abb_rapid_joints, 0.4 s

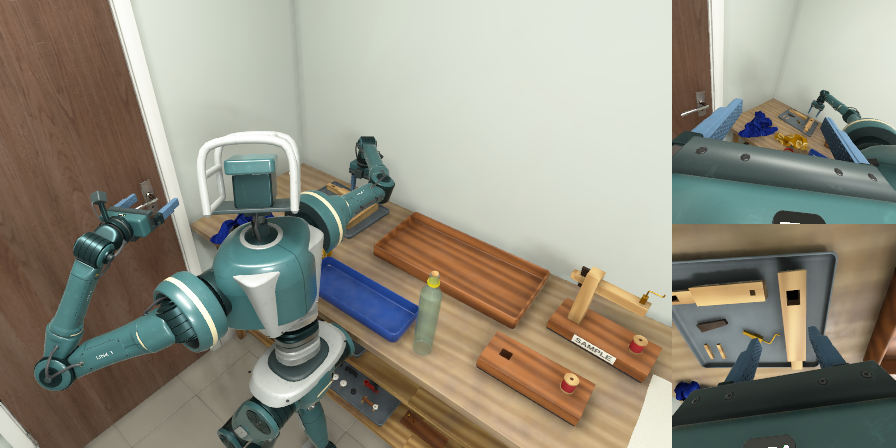R joints -19 79 31 52 -100 94 44, 270 -736 944, 5 8 -100, -100 -7 -5, 66. L joints 55 45 2 143 -83 67 25, 303 103 1326, 41 -91 -7, -91 -41 6, 110. Torso joints 418. Base. Camera -627 519 1944, 51 -61 -61, -78 -63 -1
T_ROB_R: MoveAbsJ [-18.8,79.3,30.5,52.5,-99.8,93.6,43.5], vmax, fine, tool0;
T_ROB_R: g_MoveTo 66.1;
T_ROB_L: MoveAbsJ [55.2,44.6,2.0,142.8,-83.0,67.4,25.4], vmax, fine, tool0;
T_ROB_L: g_MoveTo 110.0;
Set_torso [417.7];
Set_base [0.0,0.0,0.0];

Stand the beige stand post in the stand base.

T_ROB_R: MoveAbsJ [2.1,77.1,4.6,41.8,-97.0,91.2,44.6], vmax, fine, tool0;
T_ROB_L: MoveAbsJ [55.0,44.6,2.1,142.8,-83.0,67.4,25.3], vmax, fine, tool0;
Set_base [-0.1,0.0,0.0];
